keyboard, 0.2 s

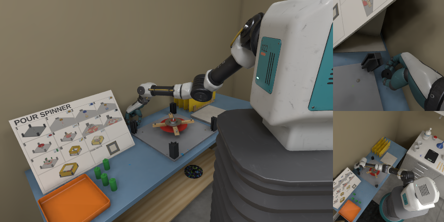R -212 538 970, 0 100 0, -100 0 1, 28, tips 15 26 124, 24 67 125, 6 70 125, -10 43 56, -22 41 51. Base. Camera 573, -2 44 90, 100 5 0

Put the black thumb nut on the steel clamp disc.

> d4 r32 s4 q5 x15
